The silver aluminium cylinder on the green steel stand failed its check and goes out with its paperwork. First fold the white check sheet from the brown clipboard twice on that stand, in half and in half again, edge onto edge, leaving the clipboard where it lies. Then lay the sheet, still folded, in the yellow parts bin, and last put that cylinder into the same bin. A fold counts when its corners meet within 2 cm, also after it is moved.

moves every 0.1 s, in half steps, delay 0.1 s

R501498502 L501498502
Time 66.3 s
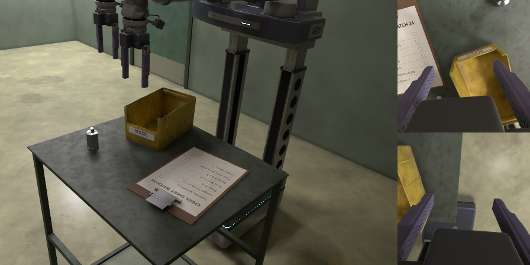C528 R424594557500600500427500569080e439531577 L458594497500600500427500568080e475531515

R501498508 L509498497500490500500
R500498519500502500500 L526498489501476502500
R499498532500504500500 L543498478501460502500
R499498540500506500500 L558498471500446500500
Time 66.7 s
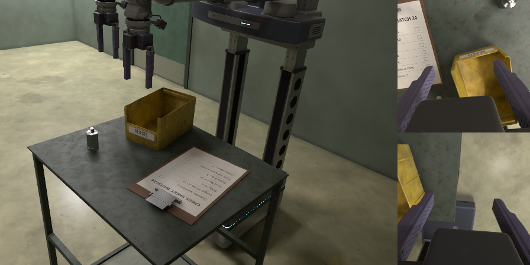C528 R424594559500600500428500569080e439531579 L461594495500600500420500560080e477531514

R497498546500506500500 L567498466500436500500
R496498550500506500500 L570498465500432500500
R498498554500508500500 L570498465500432500500
R498498556500508500500 L570498465500432500500
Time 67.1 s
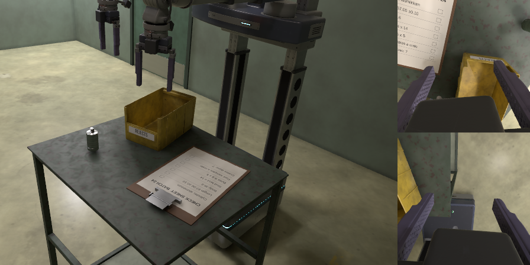C528 R424594569500600500431500572080e439531587 L475594488500600500402500518080e489531509

R498498556500508500500 L568498465500434500500
R496498556500506500500 L568498464500434500500
R496498554500506500500 L568498464499434498500
R495498553500508500500 L568498465499434498500
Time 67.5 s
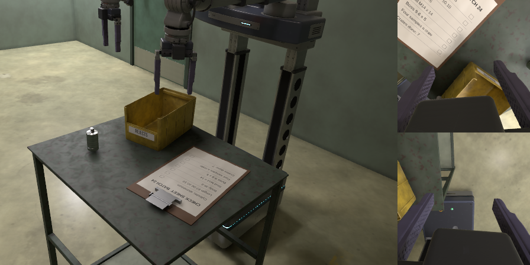C528 R423594580500600500435500576080e440531598 L489594480499600500404499471080e501531502

R496498550500508500500 L568498465500432500500
R498498547501506502500 L570498465500432500500
R498498543501504502500 L561498468500442500500
R498498537500504500500 L548498475500454500500
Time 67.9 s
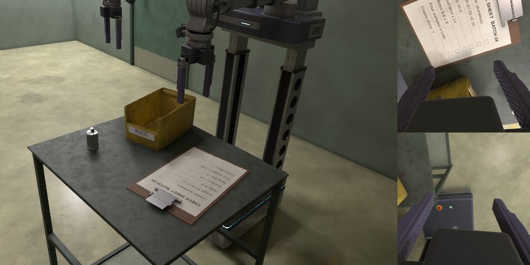C528 R422594590500600500439500579080e440531607 L503594473500600500429500430080e513531496

R498498524500504500500 L531498485500470500500
hold
hold
L501498502500500500500
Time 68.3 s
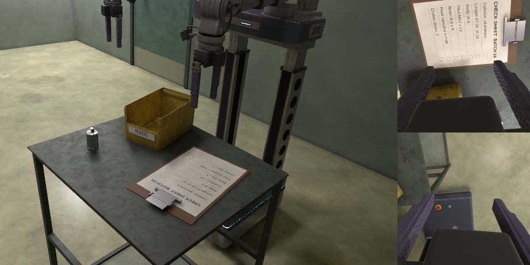C528 R422594594500600500440500580080e440531612 L508594470500600500442500418080e519531493

hold
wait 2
R501498504 L499498503
hold
hold
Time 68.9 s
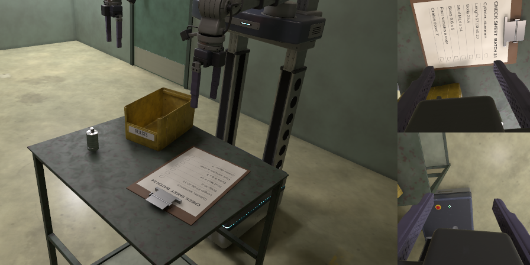C528 R422594594500600500440500580080e440531612 L508594470500600500443500418080e519531493

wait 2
R500504500 L501504502
R500514500e499516498 L501512502e498516501
R501524502e499526498 L500524500e498526501
R501534502e500536500 L500534500e497536499
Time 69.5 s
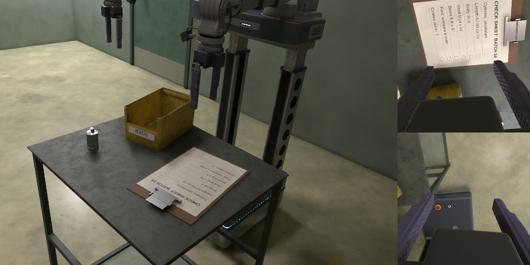C528 R422595594500600500440500580080e440532612 L508595470500600500443500418080e519532493

R501544502e500542500 L500544500e498542501
R500552500e499546498 L501552502e498546501
R500556500e499546498 L501556502e498546501
R501556502e499546498 L501556502e500546500
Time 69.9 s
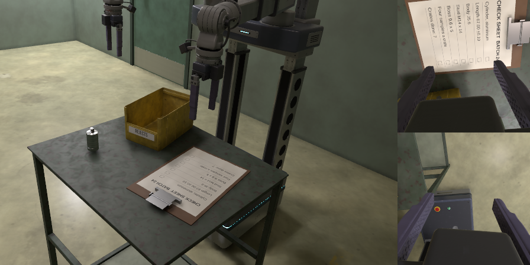C528 R422603594500600500440500580080e440541612 L508603470500600500443500418080e519541493

R501558502e500546500 L501558502e500546500
R501556502e500546500 L501556502e500546500
R500556500e499546498 L500556500e500546500
R501558502e499546498 L500558500e497546499
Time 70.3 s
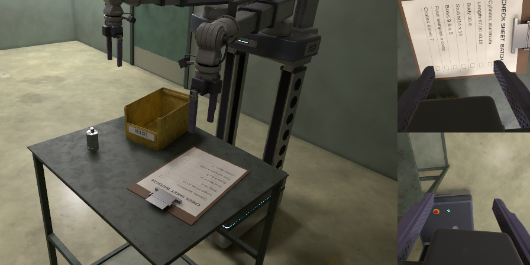C528 R422613594500600500440500580080e440551612 L508613470500600500442500418080e519551493

R501558502e500546500 L500558500e500546500
R501558502e500546500 L501558502e500546500
R500558500e499546498 L501558502e500546500
R500556500e499546498 L501556502e500546500
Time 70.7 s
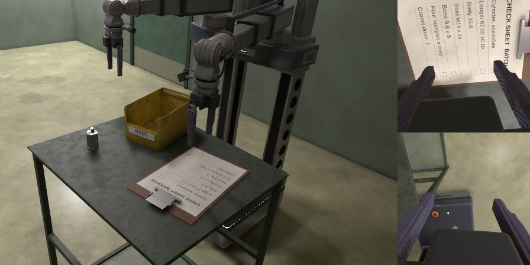C528 R422623594500600500440500580080e440561612 L508623470500600500443500418080e519561493

R500558500e499546498 L500556500e500546500
R501558502e500546500 L500558500e500546500
R501558502e500546500 L501558502e500546500
R501556502e500546500 L501556502e500546500
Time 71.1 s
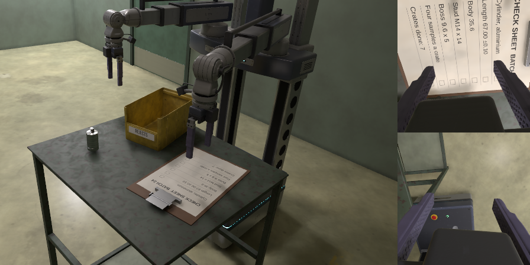C528 R422633594500600500440500580080e440571612 L508634470500600500442500418080e519571493

R501556502e499546498 L501556502e500546500
R500558500e499546498 L500558500e500546500
R500556500e497546499 L500554500e500546500
R500548500e499546498 L500548500e500546500
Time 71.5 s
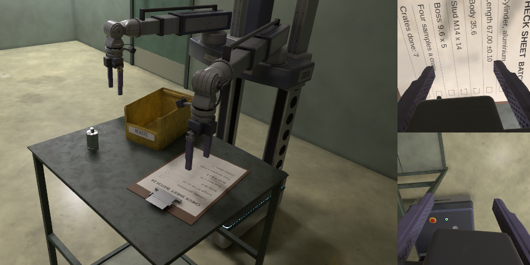C528 R422643594500600500440500580080e440581612 L508643470500600500443500418080e519581493

R501538502e500540500 L501538502e500540500
R501524502e500526500 L501522502e500526500
L501506502
hold
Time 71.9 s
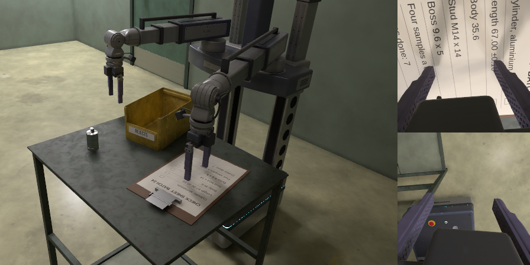C528 R422652594500600500440500580080e440589612 L508652470500600500443500418080e519589493

hold
hold
L499498498
L496498495499500498500
L496498495
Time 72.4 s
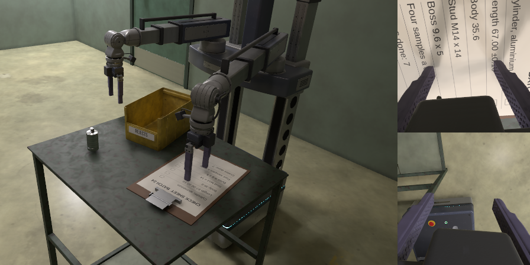C528 R422652594500600500440500580080e440589612 L508652470500600500443500418080e519589493

L497498497
hold
hold
hold
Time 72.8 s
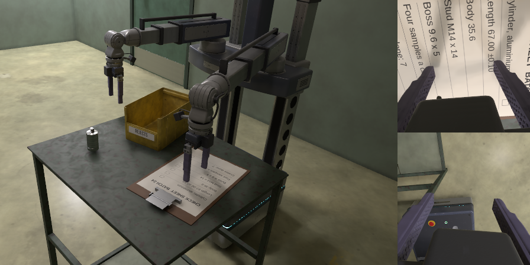C528 R422652594500600500440500580080e440589612 L507652469500600500442500418080e518589492

hold
R500500500 L500500500
R500502500 L500502500
R501504502 L500504500
R501506502 L501506502
R501508502 L501506502
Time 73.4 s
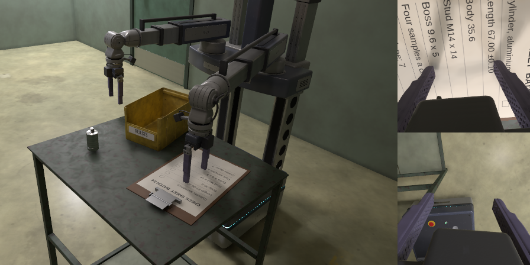C528 R422653594500600500440500580080e440590612 L507653469500600500443500418080e518590492

R500508500 L501506502
R500506500 L500506500
R500506500 L500506500
R501506502 L500504500
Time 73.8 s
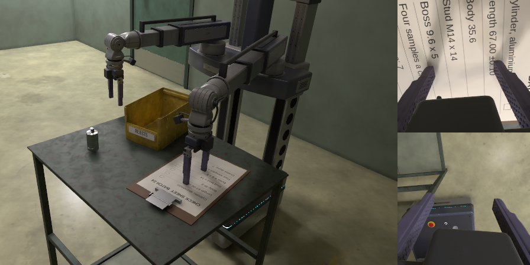C528 R422654594500600500440500580080e440591612 L507654469500600500443500418080e518591492

R500498500 L500498500
hold
hold
hold
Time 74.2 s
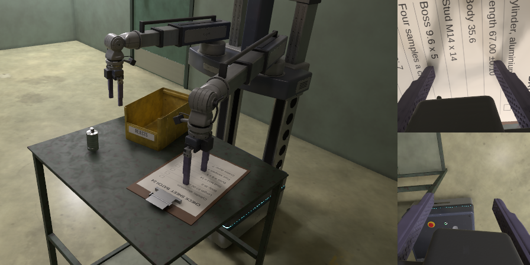C528 R422654594500600500440500580080e440592612 L507654469500600500442500418080e518592492

hold
L504498505
L508498512
L513498519
L516498522
